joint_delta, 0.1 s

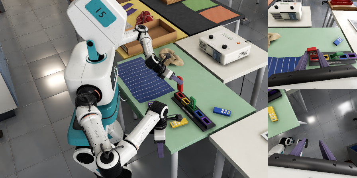R joints 80 68 -78 126 -91 95 -122, 362 -279 913, 0 0 -100, 0 -100 0, 62. L joints 73 52 -90 131 33 -97 115, 474 253 885, 59 28 -76, 55 -82 13, 39. Torso joints 340. Base. Camera 384 -1109 1999, -10 75 -65, 99 6 -9

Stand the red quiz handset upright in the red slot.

R499500500501499499501500 L501424468465475441479491 B500500500
